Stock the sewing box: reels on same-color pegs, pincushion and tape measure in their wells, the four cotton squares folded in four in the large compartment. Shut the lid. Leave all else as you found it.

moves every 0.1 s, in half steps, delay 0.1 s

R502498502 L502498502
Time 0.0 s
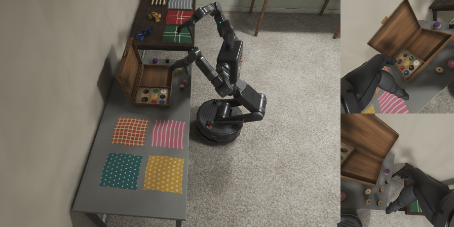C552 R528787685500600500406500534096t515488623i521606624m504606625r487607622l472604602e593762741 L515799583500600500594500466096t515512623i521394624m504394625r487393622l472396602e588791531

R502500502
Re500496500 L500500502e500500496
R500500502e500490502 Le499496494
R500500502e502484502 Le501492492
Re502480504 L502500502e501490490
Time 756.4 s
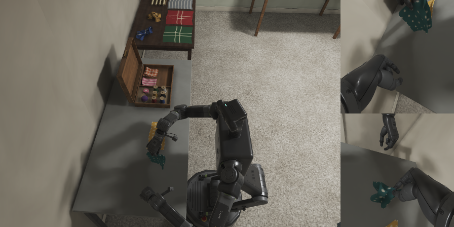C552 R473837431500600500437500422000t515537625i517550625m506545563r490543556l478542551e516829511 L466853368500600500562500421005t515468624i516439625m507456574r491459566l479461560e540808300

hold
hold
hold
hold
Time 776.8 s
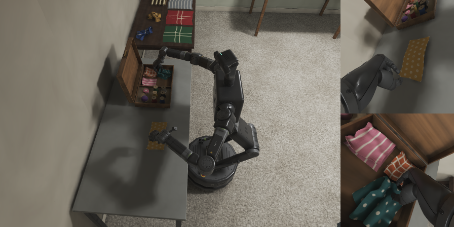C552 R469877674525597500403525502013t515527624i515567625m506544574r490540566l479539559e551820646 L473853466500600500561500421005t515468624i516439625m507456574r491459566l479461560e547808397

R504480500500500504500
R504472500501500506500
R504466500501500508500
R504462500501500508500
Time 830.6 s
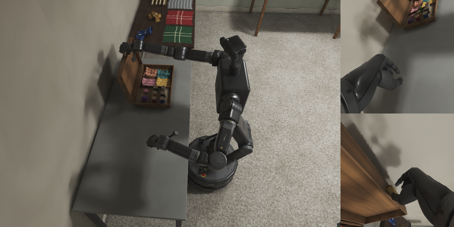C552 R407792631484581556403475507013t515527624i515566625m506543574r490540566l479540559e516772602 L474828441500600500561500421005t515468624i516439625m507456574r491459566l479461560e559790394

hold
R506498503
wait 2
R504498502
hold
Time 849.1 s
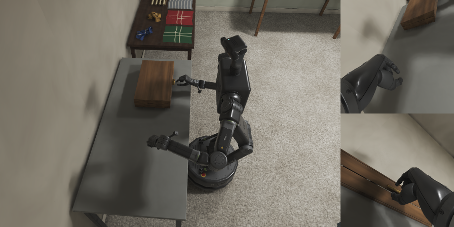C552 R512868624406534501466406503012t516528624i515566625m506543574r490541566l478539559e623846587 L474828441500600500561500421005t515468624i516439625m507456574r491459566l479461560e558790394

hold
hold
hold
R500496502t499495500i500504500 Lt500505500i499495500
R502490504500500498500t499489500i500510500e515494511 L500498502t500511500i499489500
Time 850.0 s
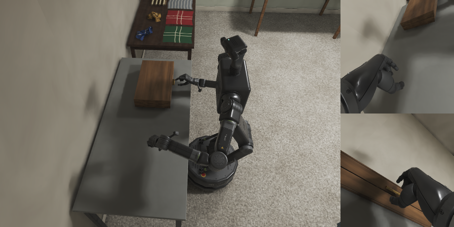C552 R513865625408538501462408502039t515510624i515584625m506544574r490541566l478539559e628843591 L475828441500600500561500421032t515486624i515420625m507456574r491459566l479461560e559789394

R511468507499500490500t500482499i500516499e534480517 L504498502t500518500i500483500
R511466507499500490500t500486498i500513498e534478519 L506500501t500516499i500486499
R511466511499500490500 L506500501t500512499i500489498
R509468511499500490500 L506500501
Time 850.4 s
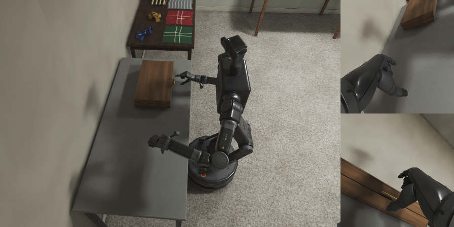C552 R515858626410544501456410503070t515489623i515605624m506544574r490541566l478539559e635838595 L477828440500600500562500421065t515508624i515399625m507456574r491459566l479461560e561788393

R507470515499500490500 L504498502
R506468518499500492500 L504498502
R506468520501500492500 L504498502
R504470520501500490500 L504500502
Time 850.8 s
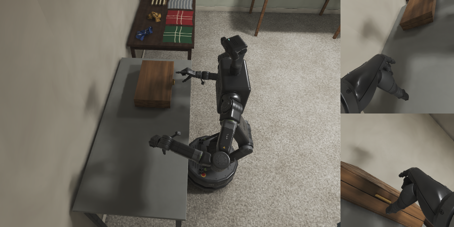C552 R518851629414551501449414503073t515487623i515606624m506544574r490541566l478539559e640833602 L478828440500600500561500421072t515512623i515394623m507456574r491459566l479461560e562787392

R504470520499500490500 L504500502
R504470520499500490500 L504500502
R504472522499502490500 L504498500
R504470522499502490500 L504498500
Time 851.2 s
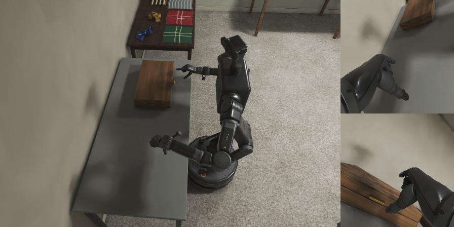C552 R519846633417556501444417503073t515487623i515606624m506544574r490541566l478539559e644826612 L479828440500600500561500421072t515512623i515394623m507456574r491459566l479461560e563786392

R504470520499500490500 L504498502
R504470520499500490500 L504500502
R502470520499500492500 L504500502
R502472520499500492500 L504500500
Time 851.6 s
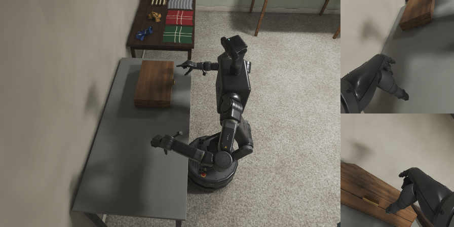C552 R520840637422562501438422505073t515487623i515606624m506544574r490541566l478539559e647817621 L481828440500600500562500421072t515512623i515394623m507456574r491459566l479461560e564785391

R502474518499500492500 L504500500
R502478516499500492500 L502500500
R501484510
R501492506500500496500 L500500502
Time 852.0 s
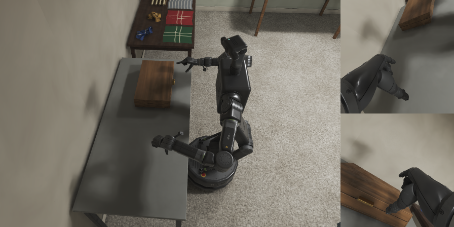C552 R521835640425566500434425505073t515487623i515606624m506544574r490541566l478539559e648809627 L482828440500600500561500421072t515512623i515394623m507456574r491459566l479461560e565784391

R498496504
hold
hold
hold
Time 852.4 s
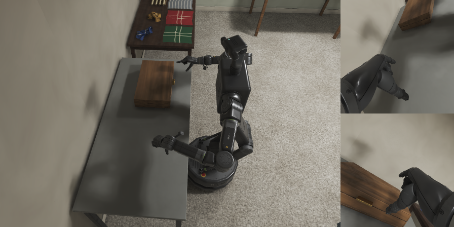C552 R521835641426567500433426505073t515487623i515606624m506544574r490541566l478539559e648808628 L482828440500600500561500421072t515512623i515394623m507456574r491459566l479461560e565784391

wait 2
L494500501
R498500500
hold
L498500500
L498500500
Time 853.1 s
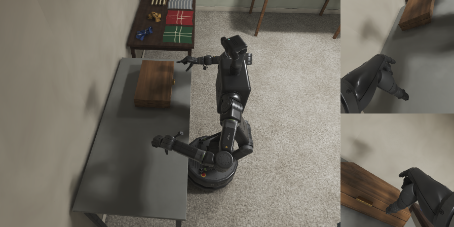C552 R521835641426567500433426505073t515487623i515606624m506544574r490541566l478539559e648808628 L481828440500600500561500421072t515512623i515394623m507456574r491459566l479461560e565784391

hold
hold
hold
hold
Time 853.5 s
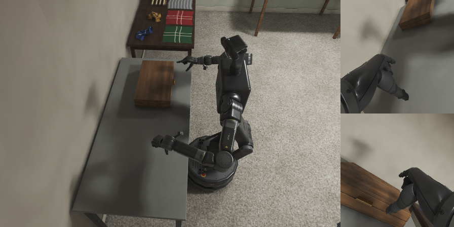C552 R521835641426567500433426505073t515487623i515606624m506544574r490541566l478539559e648808628 L481828440500600500561500421072t515512623i515394623m507456574r491459566l479461560e565784391

hold
hold
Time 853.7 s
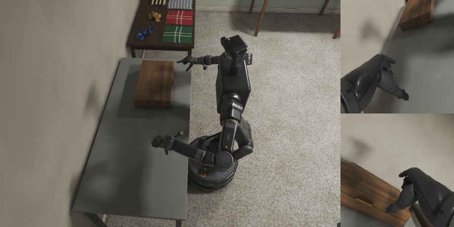C552 R521835641426567500433426505073t515487623i515606624m506544574r490541566l478539559e648808628 L481828440500600500561500421072t515512623i515394623m507456574r491459566l479461560e565785391

hold
hold
hold
hold
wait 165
done
